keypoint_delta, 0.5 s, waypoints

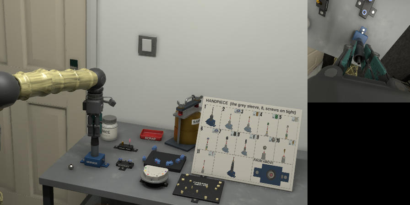R -211 740 1674, 0 100 -1, -10 -1 -99, 24. Base. Camera 896, 2 34 94, 100 -5 0

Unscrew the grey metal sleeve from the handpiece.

R501500500464500478531501524 B500500500
